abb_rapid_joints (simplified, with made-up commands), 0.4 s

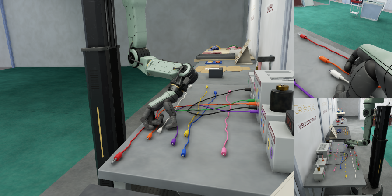R joints 39 -5 92 -43 -95 142, 242 -352 -1, 9 -45 -89, -99 -14 -3, 27, tips 22 24 129, 22 88 130, 8 53 90, -14 48 80. Torso joints 765. Base. Camera 411 -1217 364, -23 94 -25, 97 23 -5
MoveAbsJ [39.4,-5.3,92.5,-42.7,-95.1,141.5], v10, fine, tool0;
g_MoveTo 26.6;
Set_thumb [22.2,24.4,129.0];
Set_index [22.5,87.6,129.6];
Set_middle [7.8,52.6,89.7];
Set_ring [-13.6,48.2,79.6];
Set_torso [764.9];
Set_base [0.0,0.0,0.0];

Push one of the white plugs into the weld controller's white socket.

MoveAbsJ [39.4,-5.4,92.3,-42.4,-94.9,141.7], v10, fine, tool0;
g_MoveTo 20.2;
Set_thumb [22.2,29.5,128.9];
Set_index [22.5,83.7,130.4];
Set_middle [8.3,52.1,89.7];
Set_ring [-13.6,48.2,79.5];
